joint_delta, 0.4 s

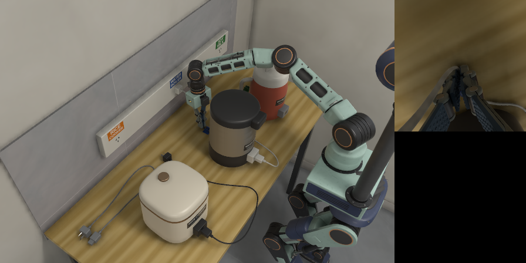R joints 21 70 57 64 -52 78 44, 630 55 26, -13 1 -99, -24 -97 2, 3. Torso joints 317. Base. Camera -53 1076 1273, 39 -56 -73, -82 -57 1

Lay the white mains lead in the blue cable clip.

R493492498486505516496527 B500500500
